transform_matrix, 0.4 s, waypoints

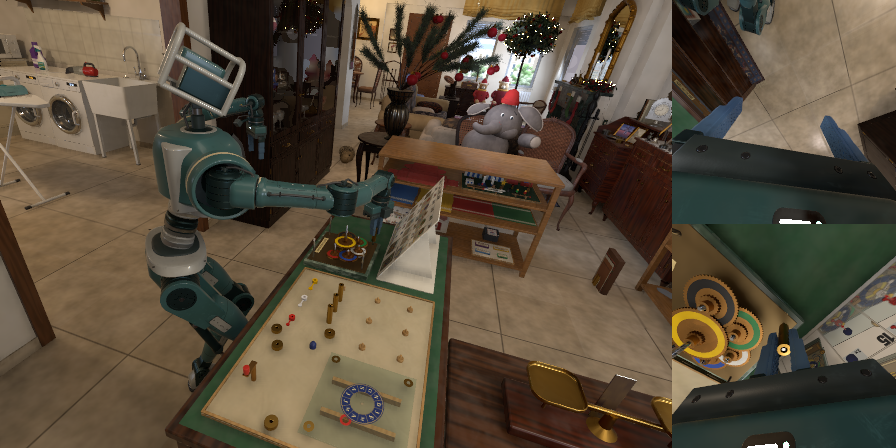R 596 -178 84, 0 1 -100, 98 19 1, 15. L 300 360 242, -1 0 -100, -9 100 0, 110. Base. Camera -107 -1097 714, 44 76 -47, 89 -46 9
right matrix: -0.187 0.982 0.003 0.596 0.982 0.187 0.015 -0.178 0.014 0.006 -1.000 0.084; gripper: 0.015
left matrix: -0.996 -0.087 -0.006 0.300 -0.087 0.996 -0.003 0.360 0.006 -0.002 -1.000 0.242; gripper: 0.110
base: 0.000 0.000 0.000

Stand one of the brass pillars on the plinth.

right matrix: -0.187 0.982 -0.004 0.596 0.982 0.187 0.005 -0.178 0.006 -0.003 -1.000 0.066; gripper: 0.000
left matrix: -0.996 -0.084 -0.005 0.300 -0.084 0.996 -0.006 0.360 0.006 -0.005 -1.000 0.243
base: -0.001 0.000 0.000
